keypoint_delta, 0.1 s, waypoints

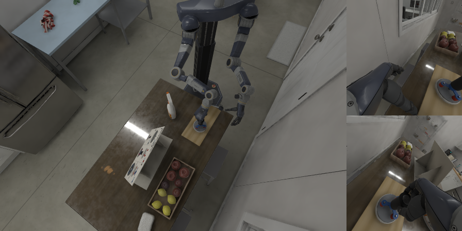R 134 1289 506, 2 100 -2, -62 -1 -78, 17, tips 14 25 124, 17 69 125, 7 45 63, -10 43 56, -22 42 51. L 346 1291 529, -61 79 -8, -30 -14 94, 96, tips 15 12 123, 21 -106 124, 4 -106 125, -13 -107 122, -28 -104 102. Base. Camera 1425, -5 92 39, 100 6 0

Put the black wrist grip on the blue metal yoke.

R501508501499499479500500526t506533487i504466486m500500500r500499500l501499500 L500501499499500499499500499t500500500i500500500m500500500r500500500 B501500500
